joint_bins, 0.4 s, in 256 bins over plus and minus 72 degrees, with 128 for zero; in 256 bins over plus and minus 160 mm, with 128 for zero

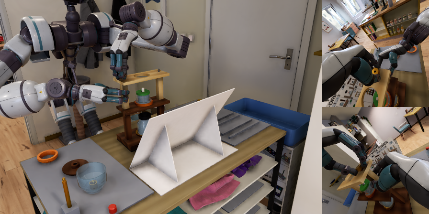R joints 60 56 -43 126 42 -26 104, 669 -55 244, 12 96 -25, 99 -13 -1, 18, tips 22 39 153, 32 77 154, 7 78 154. L joints 104 31 -59 111 75 -82 19, 670 -47 327, 1 2 -100, -58 82 1, 20, tips 22 -37 153, 34 -78 154, 9 -78 154. Torso joints 448. Base. Camera 1548 -568 588, -72 58 -38, 64 77 -3

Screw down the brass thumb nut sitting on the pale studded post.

128 128 128 128 128 128 128 6 128 128 128 128 128 128 128 128 128 126 119 134 104 167 116 48 11 127 133 130 128 125 129 128 126 129 128 128 128 128
